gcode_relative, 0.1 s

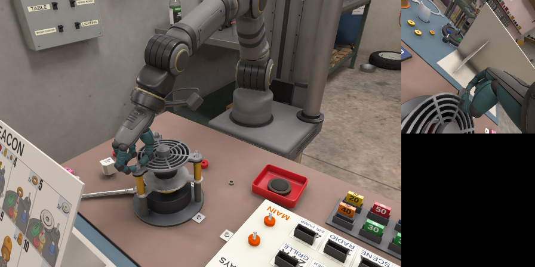R 595 68 128, 0 0 -100, 100 -6 0, 3, tips 15 27 90, 16 48 91, 5 38 54. Base. Camera 851 442 470, -65 -55 -52, -64 77 -2

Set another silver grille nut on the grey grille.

G91 G1 X0.0 Y0.0 Z0.0 A0.0 B0.0 C0.0 S0.3
